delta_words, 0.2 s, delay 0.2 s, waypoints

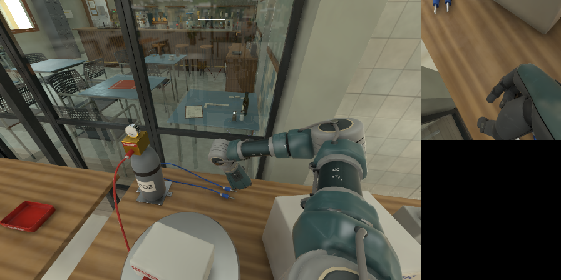R 142 566 518, 25 69 68, 46 53 -71, 14, tips 15 26 124, 15 67 125, 6 44 74, -10 40 66, -21 39 60. Base. Head -44 36. Camera 667, 0 59 81, 100 0 0

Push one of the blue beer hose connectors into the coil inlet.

R left 45 down 10 tipnear 9 cw 16 tipright 1 close 1t500500500i500501500m500500500r500500500l500500500 B500500500
